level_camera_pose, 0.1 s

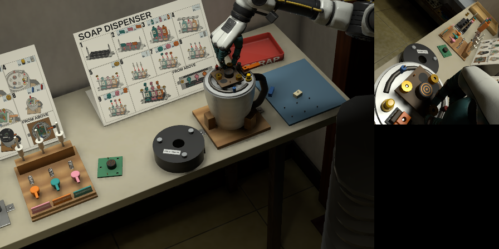R 36 1147 1416, 0 100 0, -82 0 -57, 6, tips 16 32 124, 16 61 125, 6 45 63, -10 41 57, -22 41 52. Base. Camera 2150, -5 70 71, 100 7 0
R509787604500600500418500443006t500500500i500500500m500500500r500500500l500500500 B500500500

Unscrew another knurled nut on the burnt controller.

R509786604500600500402500480008t500499500i499502500m500499501r500499500l501499500
